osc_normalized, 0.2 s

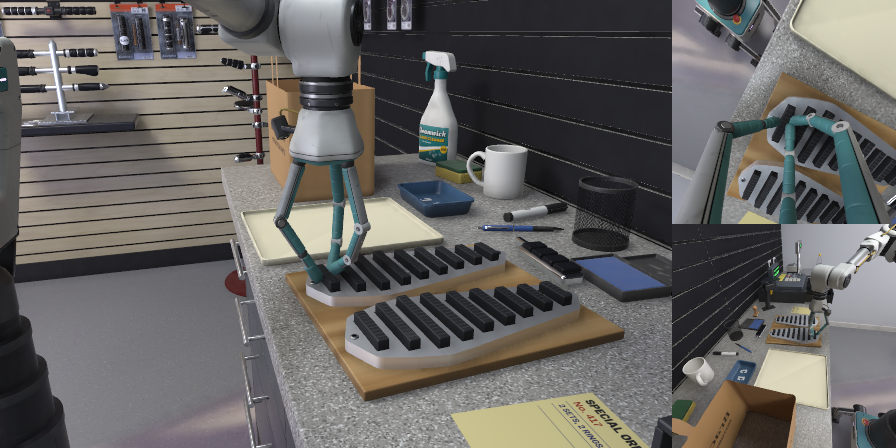R 512 -201 38, 0 2 -100, 99 13 0, 13, tips 0 -14 200, 14 8 200, 6 8 195. Base. Camera 432 -833 323, 13 94 -33, 99 -14 -1

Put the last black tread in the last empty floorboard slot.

[0.001, 0.002, -0.002, 0.000, 0.000, 0.000, 1.00, 0.000, 0.002, -0.010, -0.029, 0.003, -0.011, 0.000, 0.000, 0.000, 0.000, 0.000, 0.000]
